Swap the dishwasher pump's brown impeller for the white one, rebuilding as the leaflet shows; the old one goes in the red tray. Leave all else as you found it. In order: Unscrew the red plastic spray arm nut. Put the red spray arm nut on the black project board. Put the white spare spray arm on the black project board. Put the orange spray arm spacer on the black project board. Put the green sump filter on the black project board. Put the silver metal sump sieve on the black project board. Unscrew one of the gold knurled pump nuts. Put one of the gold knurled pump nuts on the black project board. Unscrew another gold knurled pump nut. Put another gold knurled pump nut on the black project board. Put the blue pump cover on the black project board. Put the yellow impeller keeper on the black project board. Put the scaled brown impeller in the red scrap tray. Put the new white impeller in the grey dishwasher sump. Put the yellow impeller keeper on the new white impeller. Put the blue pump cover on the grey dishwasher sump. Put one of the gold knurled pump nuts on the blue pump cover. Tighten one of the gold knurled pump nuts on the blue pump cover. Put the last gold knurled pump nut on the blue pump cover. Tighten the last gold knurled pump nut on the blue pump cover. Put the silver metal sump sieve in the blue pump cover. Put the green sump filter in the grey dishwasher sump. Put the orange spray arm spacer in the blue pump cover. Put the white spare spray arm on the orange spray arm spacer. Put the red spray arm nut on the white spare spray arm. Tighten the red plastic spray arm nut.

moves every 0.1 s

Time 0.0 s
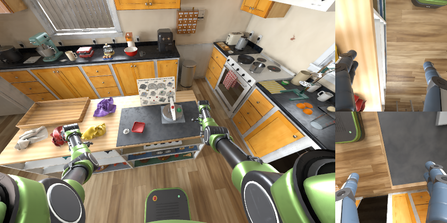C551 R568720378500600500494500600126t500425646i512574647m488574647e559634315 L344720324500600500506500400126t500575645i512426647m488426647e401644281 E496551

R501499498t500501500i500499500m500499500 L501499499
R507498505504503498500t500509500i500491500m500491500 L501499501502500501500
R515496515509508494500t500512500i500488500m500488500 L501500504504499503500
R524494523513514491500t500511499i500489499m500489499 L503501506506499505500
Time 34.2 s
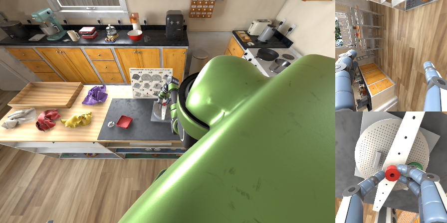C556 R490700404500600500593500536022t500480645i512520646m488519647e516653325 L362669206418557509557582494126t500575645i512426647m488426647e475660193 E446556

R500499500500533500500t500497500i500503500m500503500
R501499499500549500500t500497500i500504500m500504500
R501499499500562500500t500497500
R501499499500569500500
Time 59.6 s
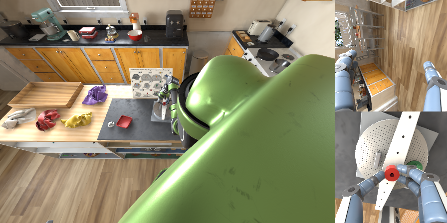C556 R490699404500600500595500532020t500481645i512519646m488518646e516653324 L362669206418557509557582494126t500575645i512426647m488426647e475660193 E446556

R500492499
R499486499m500495499
R496481499500501500500
R490482498500502500500i500493498
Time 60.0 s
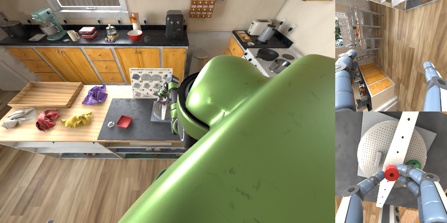C556 R490696404500600500595500531021t500480645i512519646m488517647e516653325 L362669206418557509557582494126t500575645i512426647m488426647e475660193 E446556

R477491498500504500500
R464504497500506500500
R453517497500508500500
R446525496500509500500
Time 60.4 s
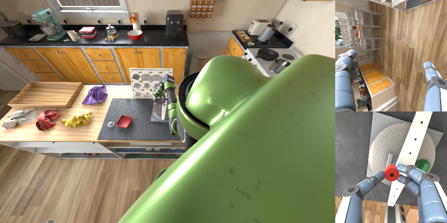C556 R480696404500600500597500526021t500480645i512519647m488517647e513653325 L362669206418557509557582494126t500575645i512426647m488426647e475660193 E446556

R443530496500509500500
R443533496501509501500t500507498i500492498
R444535497501510501500t500508498m500494498
R445536497501510501500t500508497i500491497
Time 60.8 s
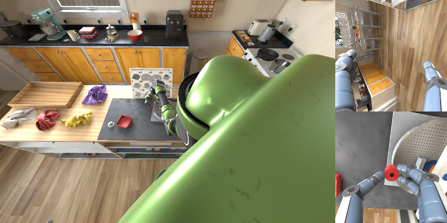C556 R461707403500600499599500515020t500480645i512519647m488517647e507652324 L362669206418557509557582494126t500575645i512426647m488426647e475660193 E446556

R449540497501510501500
R455543497501509500500
R468542498501508500500
R482539498
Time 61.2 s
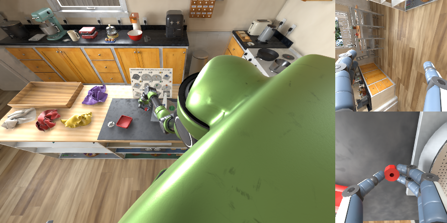C556 R446720402501600499600499505020t500481644i512519647m488517647e500649327 L362669206418557509557582494126t500575645i512426647m488426647e475660193 E446556

R493529499501503501500
R499520498
R500510499
Rt500505499i500494498m500496499
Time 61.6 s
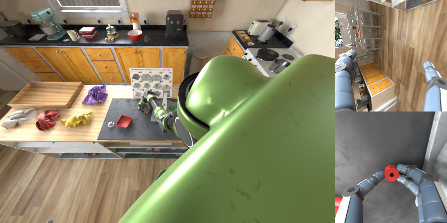C556 R444729402500600500600500502020t500481644i512519647m488517647e499648328 L362669205418557509557582494126t500575645i512426647m488426647e475660193 E446556

hold
hold
Rt500505499i500495499m500497499
R501499499t500502500i500499500m500499500
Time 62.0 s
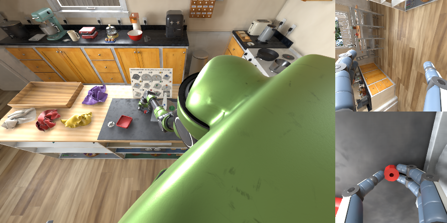C556 R444729402500600500600500502021t500480645i512519646m488517647e499648329 L362669206418557509557582494126t500575645i512426647m488426647e475660193 E446556

Rt500499500i500501500m500501500
R501499499t500498500i500502500m500502500
Rt500497500i500503500m500504500
Rt500496500i500505500m500505500
Rt500488500i500512500m500514500
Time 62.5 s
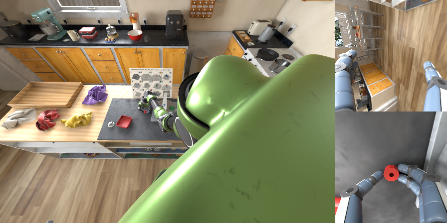C556 R444729402500600500600500502028t500476645i512522647m488521647e499648328 L362669206418557509557582494126t500575645i512426647m488426647e475660193 E446556

Rt500487500i500514500m500515500
hold
hold
Ri500502500
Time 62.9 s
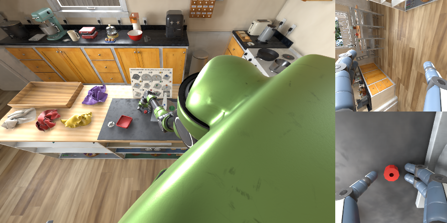C556 R444729402500600500600500502054t500464645i512536647m488535647e499648328 L362669206418557509557582494126t500575645i512426647m488426647e475660193 E446556

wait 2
R500498499
R500496499
R501490499
R502481499
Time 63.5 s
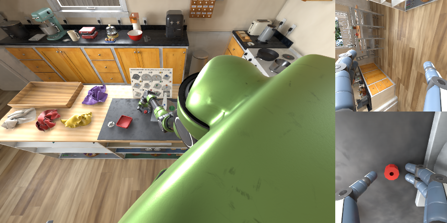C556 R444727402500600500600500503055t500463645i512536647m488536647e499648328 L362669206418557509557582494126t500575645i512426647m488426647e475660193 E446556

R505467499500501500500
R510455499500502499500
R522449500500503499500
R534449501
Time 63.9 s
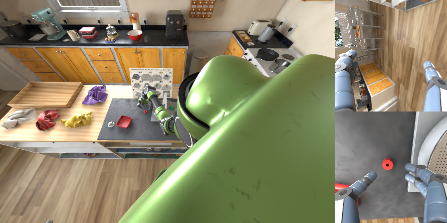C556 R448713403500600500600500500055t500463645i512536647m488536647e502651325 L362669206418557509557582494126t500575645i512426647m488426647e475660193 E446556

R547455501500503499500
R554460501
R558466501499503499500
R560469501
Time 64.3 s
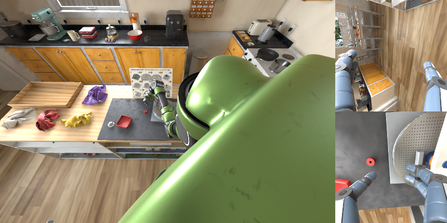C556 R463702403501600501600499498055t500463645i512536647m488536647e508654321 L362669206418557509557582494126t500575645i512426647m488426647e475660193 E446556

R561472501499502498500
R561476501500502498500
R555484501500502498500
R546492501500502499500
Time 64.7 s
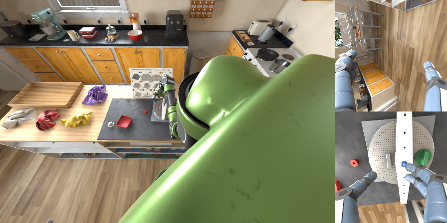C556 R484693404502600501600498495055t500463645i512536647m488536647e514655320 L362669206418557509557582494126t500575645i512426647m488426647e475660193 E446556

R531502500
R517509500
R507510499
hold
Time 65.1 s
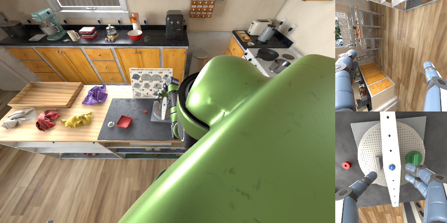C556 R490696404502600500600498494055t500463645i512536647m488536647e516656319 L362669206418557509557582494126t500575645i512426647m488426647e475660193 E446556

hold
hold
hold
R501505499
R501511500500501500500
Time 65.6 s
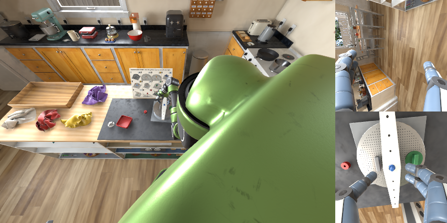C556 R490697404503600500600497494055t500463645i512536647m488536647e517656319 L362669206418557509557582494126t500575645i512426647m488426647e475660193 E446556

R501518499
R500521499
R500519499
R500513499500500500500
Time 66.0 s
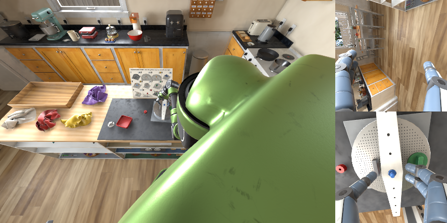C556 R490704404503600500600497493055t500463645i512536647m488536647e517656318 L362669206418557509557582494126t500575645i512426647m488426647e475660193 E446556

R500507499
hold
hold
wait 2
Rt500508500i500491500m500491500
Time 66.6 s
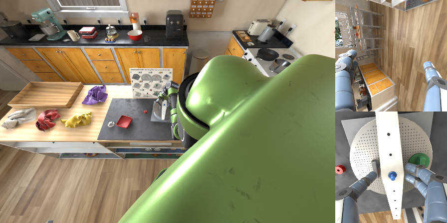C556 R490705404503600500600497493055t500463645i512536647m488536647e517656318 L362669206418557509557582494126t500575645i512426647m488426647e475660193 E446556

R501499499t500512500i500488500m500488500
Rt500512500i500488500m500488500
Rt500501499i500499499m500499499
Rt500507497i500494497m500494497
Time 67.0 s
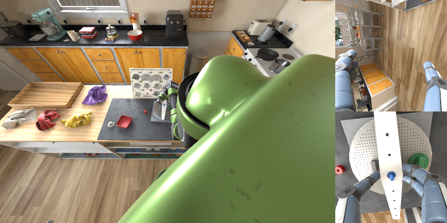C556 R490705404503600500600497493040t500471645i512529647m488529647e517656318 L362669206418557509557582494126t500575645i512426647m488426647e475660193 E446556

Rt500516494i500488496m500488496
Rt500519494i500485496m500485496
Rt500520494i500483496m500482496
Rt500519494
